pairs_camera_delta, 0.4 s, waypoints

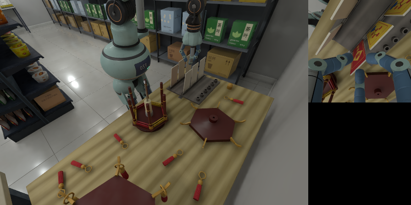R 192 -230 753, 7 72 69, 83 35 -44, 26, tips 0 -21 147, 18 10 146, -18 11 147. Base. Camera 562, -8 -72 -69

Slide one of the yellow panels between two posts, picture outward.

position x=+46 y=-12 z=+26 rotation rx=+0.8 ry=+6.7 rz=+5.7 grip=+1 index index_x=+0 index_y=+0 index_z=+0 middle middle_x=+0 middle_y=+0 middle_z=+0 | base forward=+0 left=+0 turn_left=+0.0
